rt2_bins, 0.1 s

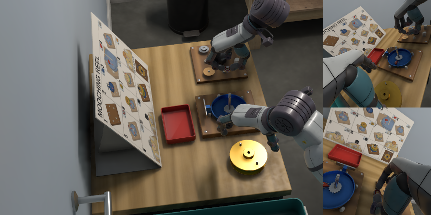R 636 253 91, -1 3 -100, 99 16 0, 6, tips 24 37 134, 27 73 136, 9 55 79. L 511 511 114, -3 -12 -99, -97 24 0, 119, tips 21 14 152, 30 -129 154, 6 -130 154. Camera 399 1415 1311, 24 -60 -76, -95 -30 -6

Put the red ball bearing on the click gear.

0 124 140 134 129 129 154 255 128 128 128 128 128 128 128 128 128 128 128 128 128 128 128 0 128 128 128 128 128 128 128 128 128
